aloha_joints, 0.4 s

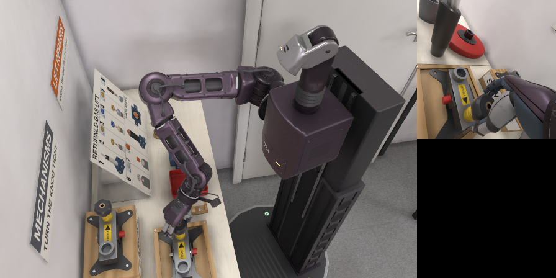R joints 101 18 -133 126 32 -62 115, 419 -1 129, 0 -1 -100, 95 30 -1, 58, tips 12 4 105, 20 75 106, 5 75 106, -8 34 56, -18 33 50. Torso joints 683. Base. Camera 541 494 1190, -25 -57 -78, -91 42 -1
[1.769, 0.323, -2.316, 2.195, 0.554, -1.074, 2.003, 0.73, 0.012, 0.004, 0.105, 0.020, 0.075, 0.106, 0.005, 0.075, 0.106, -0.008, 0.034, 0.056, -0.018, 0.033, 0.050, 0.683, 0.000, 0.000, 0.000]

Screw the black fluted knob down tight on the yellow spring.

[1.808, 0.479, -2.374, 2.057, 0.640, -0.375, 1.109, 0.61, 0.013, 0.009, 0.105, 0.020, 0.071, 0.106, 0.005, 0.070, 0.106, -0.008, 0.034, 0.055, -0.018, 0.033, 0.049, 0.682, 0.000, 0.000, 0.000]
